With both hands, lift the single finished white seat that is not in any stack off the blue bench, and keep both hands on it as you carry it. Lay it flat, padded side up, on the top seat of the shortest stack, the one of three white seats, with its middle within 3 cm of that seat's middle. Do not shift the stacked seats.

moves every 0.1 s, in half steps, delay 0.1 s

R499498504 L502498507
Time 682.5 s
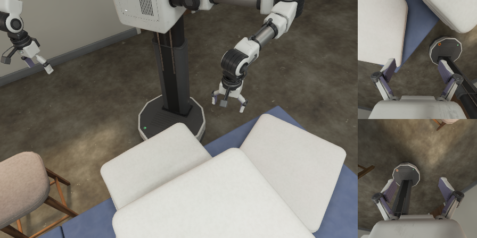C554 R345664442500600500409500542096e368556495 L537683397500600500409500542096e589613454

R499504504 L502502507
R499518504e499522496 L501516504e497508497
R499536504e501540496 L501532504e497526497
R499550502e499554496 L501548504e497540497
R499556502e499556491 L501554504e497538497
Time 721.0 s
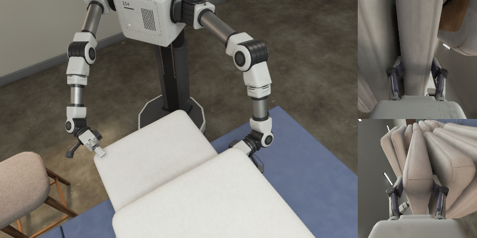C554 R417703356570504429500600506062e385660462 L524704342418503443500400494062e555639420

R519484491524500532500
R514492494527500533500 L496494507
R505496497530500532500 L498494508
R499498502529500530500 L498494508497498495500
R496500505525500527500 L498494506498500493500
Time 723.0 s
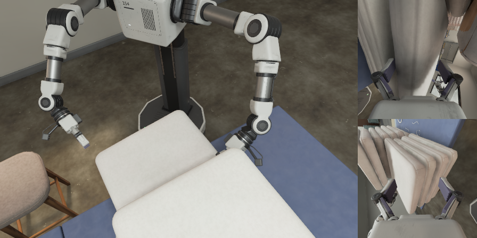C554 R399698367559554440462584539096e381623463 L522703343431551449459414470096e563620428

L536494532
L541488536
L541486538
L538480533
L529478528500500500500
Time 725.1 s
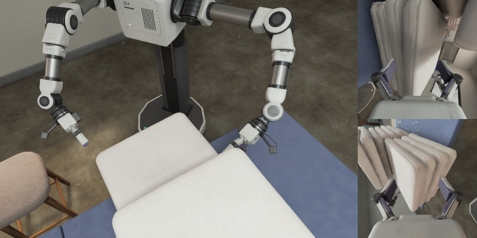C554 R398697367559554440462584539096e381622463 L535699351431551449459414469096e583628445

done
